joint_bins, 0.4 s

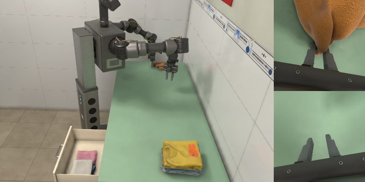R joints 99 31 -114 107 -69 2 -51, 500 -230 916, 0 0 -100, 58 -82 0, 32. L joints 85 16 -124 57 -54 12 -72, 642 253 796, 5 -1 -100, -48 -88 -2, 20. Torso joints 759. Base. Camera -548 -1575 1838, 41 74 -53, 88 -47 3

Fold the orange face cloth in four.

128 128 128 128 128 128 128 74 128 128 128 128 128 128 128 23 128 128 128 128
